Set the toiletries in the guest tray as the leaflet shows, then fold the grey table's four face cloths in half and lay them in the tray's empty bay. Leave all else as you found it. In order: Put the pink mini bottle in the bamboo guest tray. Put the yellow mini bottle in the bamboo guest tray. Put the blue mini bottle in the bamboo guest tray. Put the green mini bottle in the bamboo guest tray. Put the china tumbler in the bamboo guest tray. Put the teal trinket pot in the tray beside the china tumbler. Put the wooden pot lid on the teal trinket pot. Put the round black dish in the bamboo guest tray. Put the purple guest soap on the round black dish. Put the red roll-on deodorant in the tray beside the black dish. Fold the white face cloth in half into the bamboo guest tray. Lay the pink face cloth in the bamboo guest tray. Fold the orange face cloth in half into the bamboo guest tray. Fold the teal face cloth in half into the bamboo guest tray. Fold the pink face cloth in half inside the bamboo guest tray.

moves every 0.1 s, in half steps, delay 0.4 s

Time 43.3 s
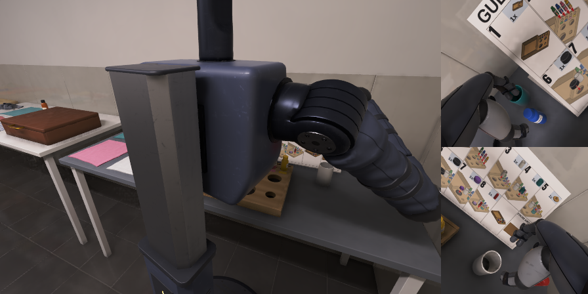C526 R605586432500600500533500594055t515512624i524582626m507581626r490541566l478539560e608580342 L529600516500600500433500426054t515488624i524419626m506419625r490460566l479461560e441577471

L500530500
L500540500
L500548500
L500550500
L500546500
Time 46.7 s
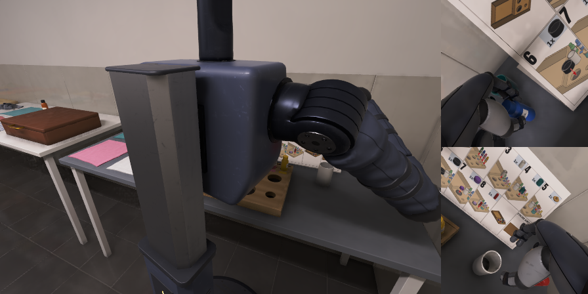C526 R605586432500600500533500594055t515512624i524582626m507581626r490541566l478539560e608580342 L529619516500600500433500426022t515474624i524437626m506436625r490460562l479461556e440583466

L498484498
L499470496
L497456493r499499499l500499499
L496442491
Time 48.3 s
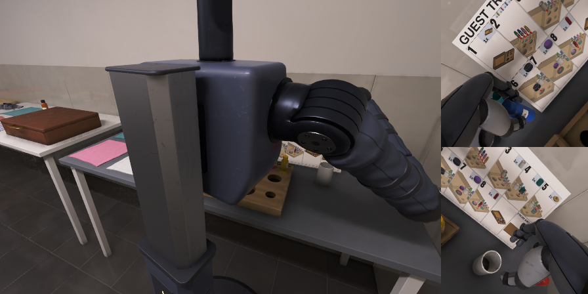C526 R605586432500600500533500594055t515512624i524582626m507581626r490541566l478539560e608580342 L536596489500600500433500426022t515474625i524438626m506436626r490458556l478459551e446582468

L522508435
L517516450
L512524468
L508528479
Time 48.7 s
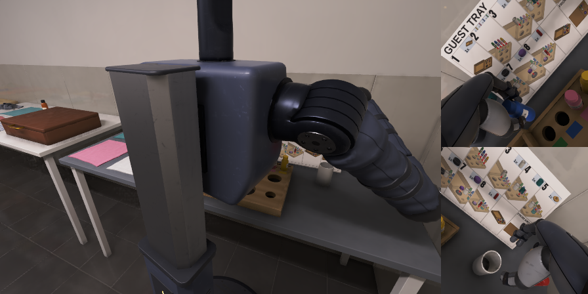C526 R605586432500600500533500594055t515512624i524582626m507581626r490541566l478539560e608580342 L543597469499600501433500426022t515474625i524438626m506436626r490458556l478459551e455586465

L504532489
L503534492
L503534496
L502532498
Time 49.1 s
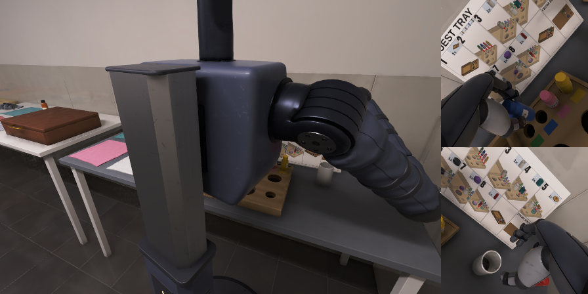C526 R605586432500600500533500594055t515512624i524582626m507581626r490541566l478539560e608580342 L545601463499600500433500426022t515474625i524438626m506436626r490458556l478459551e458589461

L500526500
L500518500
hold
hold
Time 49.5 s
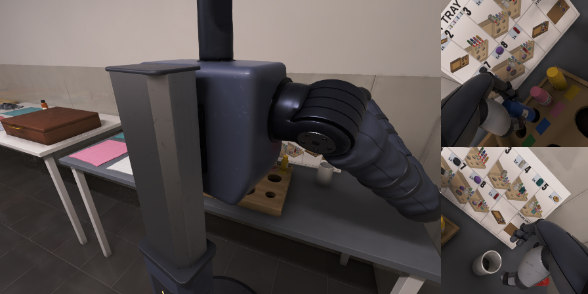C526 R605586432500600500533500594055t515512624i524582626m507581626r490541566l478539560e608580342 L546608462499600500433499426022t515474625i524438626m506436626r490458556l478459551e456592459

hold
L500502500
L502506500
L500512500
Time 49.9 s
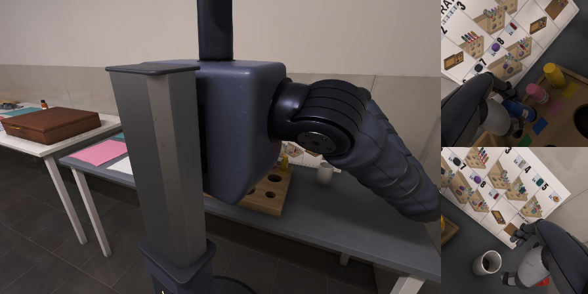C526 R605586432500600500533500594055t515512624i524582626m507581626r490541566l478539560e608580342 L546610462499600500433500426022t515474625i524438626m506436626r490458556l478459551e455592458

L500514500
L500518500
L500518500
L498516500
L498514500
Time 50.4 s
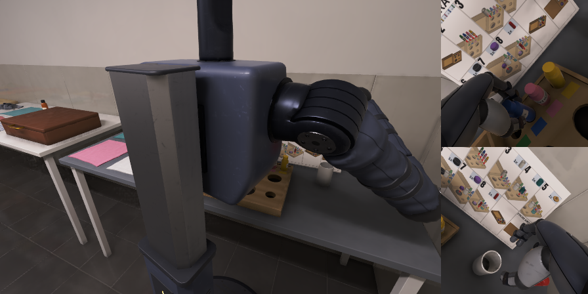C526 R605586432500600500533500594055t515512624i524582626m507581626r490541566l478539560e608580342 L546613462499600500433500426022t515474625i524438626m506436626r490458556l478459551e455593457

L500510498
hold
hold
hold
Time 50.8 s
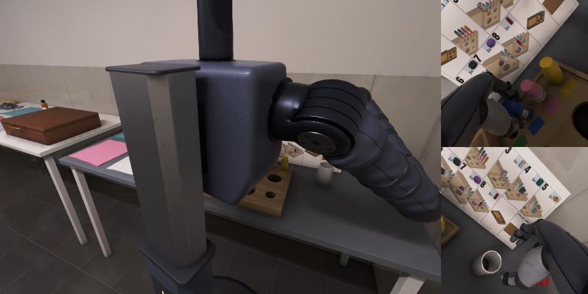C526 R605586432500600500533500594055t515512624i524582626m507581626r490541566l478539560e608580342 L546617462499600500433500426022t515474625i524438626m506436626r490458556l478459551e453594456

Lt501490498i499505498m500504498
Lt501500500i500501500m500501500
Lt500502500i500498500m500498500
Lt500503500i500497500m500497500
Lt500503500i500496500m500496500
Lt500506500i500489500m500492500r500501502l500501502
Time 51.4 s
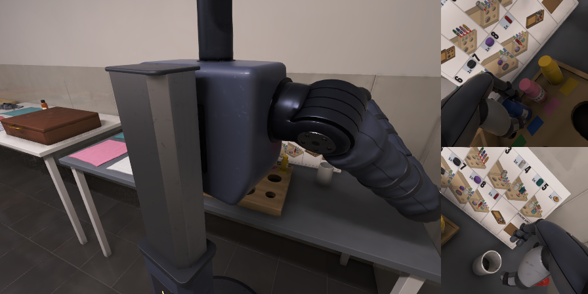C526 R605586432500600500533500594055t515512624i524582626m507581626r490541566l478539560e608580342 L546617462499600500433500426023t515475625i524437626m506436625r490458556l478459551e453594456

Lt500513500i500483500m500485500r500503503l501502503
Lt500509500r500501506l500501505
Li500493499r500501504
Lr500500503l500500502
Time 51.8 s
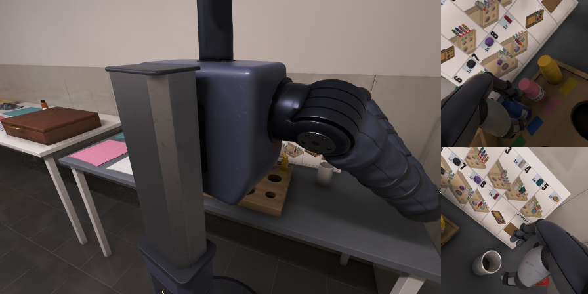C526 R605586432500600500533500594055t515512624i524582626m507581626r490541566l478539560e608580342 L546617462499600500433500426030t515478625i524434626m506432626r490458556l478459551e453594456

Lr500500502l501500502
Lr500500502
Lr500500502
Lr500500502l500500502
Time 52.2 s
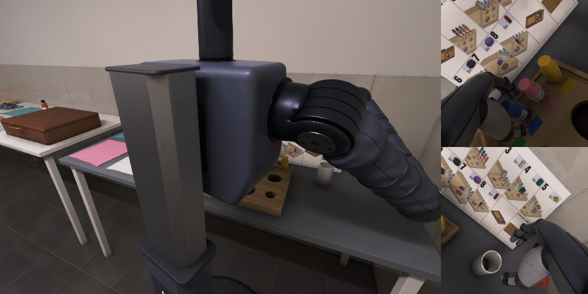C526 R605586432500600500533500594055t515512624i524582626m507581626r490541566l478539560e608580342 L546617462499600500433500426054t515488625i524419625m506418626r490460562l478461556e453594456

Lr500500502
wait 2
L500490500
L500478500
L500464500
L500452500
L500442500e523480520
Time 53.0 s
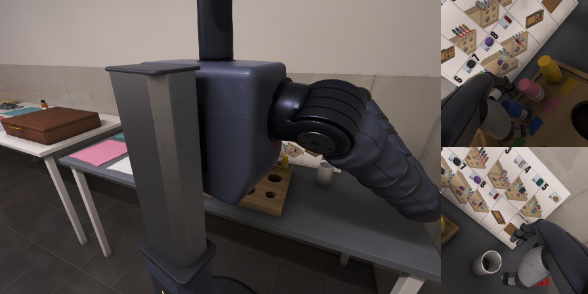C526 R605586432500600500533500594055t515512624i524582626m507581626r490541566l478539560e608580342 L546617462499600500433500426054t515488625i524419625m506418626r490460566l479461559e454594456

L500438502500502500500
L496438509500504500500
L492442521502506500500
L486452542504512499500
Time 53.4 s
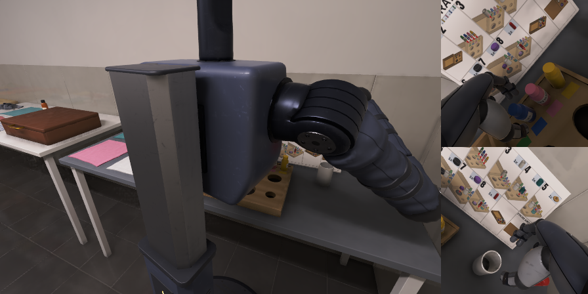C526 R605586432500600500533500594055t515512624i524582626m507581626r490541566l478539560e608580342 L546608462499600500433500426054t515488625i524419625m506418626r490460566l479461559e457591459

L481468562504516499500
L473482579506520499500
L472490586506524499500
L471494590507526497500
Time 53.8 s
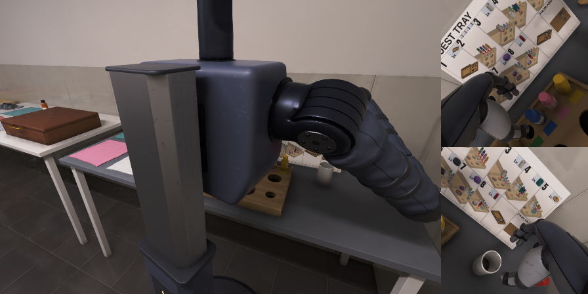C526 R605586432500600500533500594055t515512624i524582626m507581626r490541566l478539560e608580342 L545595465500600502430501429054t515488625i524419625m506418626r490460566l479461559e458586464

L471494590509526498500
L470496588509524498500
L470494588509524498500
L471494590507524497500
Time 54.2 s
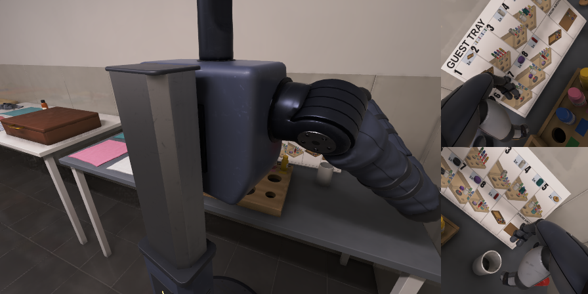C526 R605586433500600500533500594055t515512624i524582626m507581626r490541566l478539560e608580342 L539592482501600506419504441054t515488625i524419625m506418626r490460566l479461559e446580470

L471494590507526495500
L470496588509526496500
L470496588509524498500
L472494586509524498500
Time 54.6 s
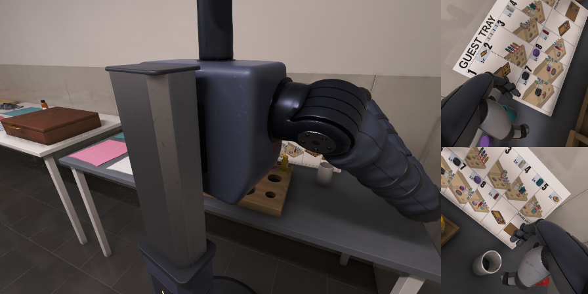C526 R605586432500600500533500594055t515512624i524582626m507581626r490541566l478539560e608580342 L533591501504599511410508457054t515488625i524419625m506418626r490460566l479461559e436573472

L475494579509522498500
L478496565506518499500
L482498552504514499500
L487498536504510499500
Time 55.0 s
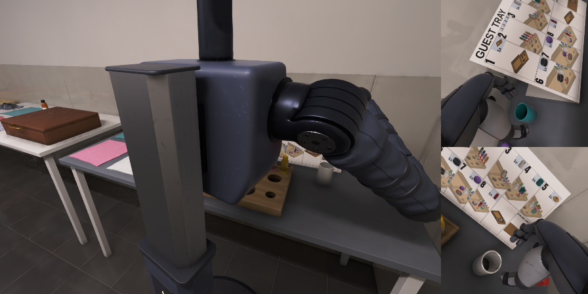C526 R605586432500600500533500594055t515512624i524582626m507581626r490541566l478539560e608580342 L527590520508598515404512475054t515488625i524419625m506418626r490460566l479461559e433568475

L492498523504508501500
L498498512502504500500
hold
hold
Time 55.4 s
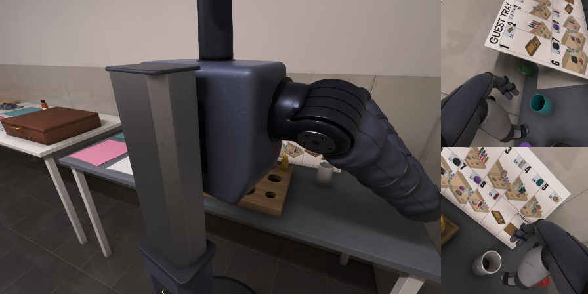C526 R605586433500600500533500594055t515512624i524582626m507581626r490541566l478539560e608580342 L523589534512598518402514488054t515488625i524419625m506418626r490460566l479461559e435566476

hold
L496500499
R500500498 L494500501 B500500497
R503500494500502500500 L492500501500498500500 B500500494
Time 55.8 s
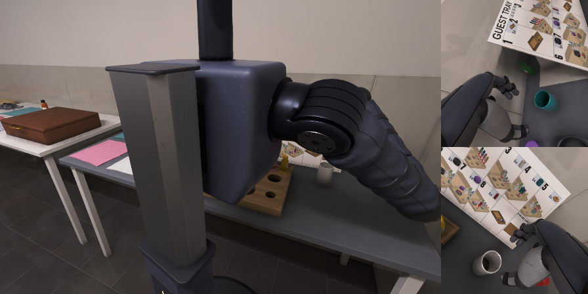C526 R605586432500600500533500594055t515512624i524582626m507581626r490541566l478539560e608580342 L522589536512597519401514491054t515488625i524419625m506418626r490460566l479461559e436565477

R506500491 L492500501 B500500491
R508500489500502500500 L489500502500498500500 B500500489
R506500489500502500500 L483500503500498500500 B500500486
R506500489500504500500 L477500504500496500500 B500500483
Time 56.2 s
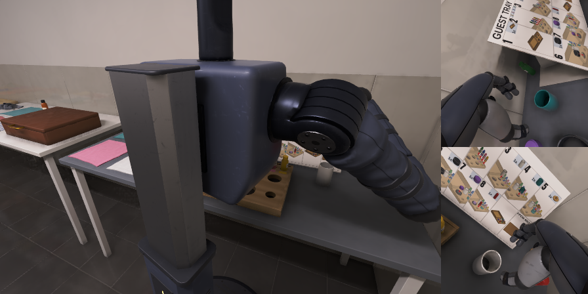C526 R605586431500600500534500594055t515512624i524582626m507581626r490541566l478539560e608580341 L523589536512597519401514491054t515488625i524419625m506418626r490460566l479461559e436565477

R506498489 L470498507500494500500 B500500481
R506498491 L464498508500494500500 B500500480
R503500492500502500500 L458500507500494500500 B500500479
R503500494 L456500508500494500500 B500500477
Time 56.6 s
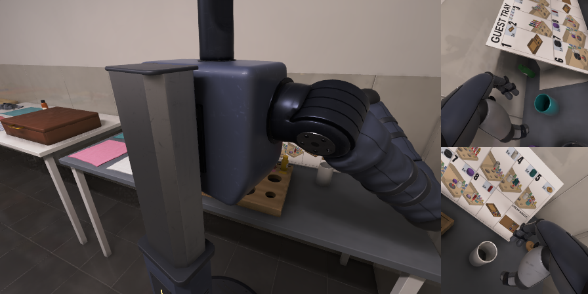C526 R610586424500600500540500592055t515512624i524582626m507581626r490541566l478539560e607580334 L526589535513597518401514493054t515488625i524419625m506418626r490460566l479461559e438565478

R503500494 L452500509500492500500 B500500477
R501500494 L449500511500492500500 B500500477
L447500511500492500500 B500500477
L447498511500492500500 B500500477
